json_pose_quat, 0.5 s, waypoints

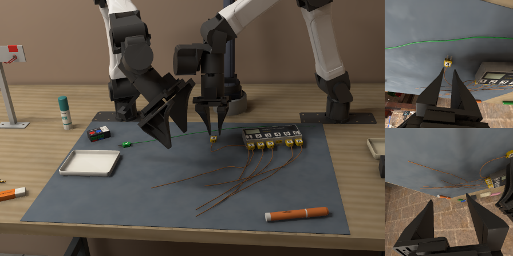R 360 -98 101, 20 65 -74, -95 30 1, 75. L 203 -25 31, 37 0 -93, 1 100 1, 22. Camera 1244 88 585, -88 -14 -46, -13 99 -6
{"right": {"position": [0.360, -0.098, 0.101], "rotation": [0.292, -0.550, 0.752, 0.216], "gripper": 0.075}, "left": {"position": [0.203, -0.025, 0.031], "rotation": [0.187, 0.008, 0.982, 0.003], "gripper": 0.022}}

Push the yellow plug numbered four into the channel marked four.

{"right": {"rotation": [0.291, -0.550, 0.752, 0.217]}, "left": {"position": [0.203, -0.030, 0.017], "rotation": [0.197, 0.009, 0.980, -0.003], "gripper": 0.030}}
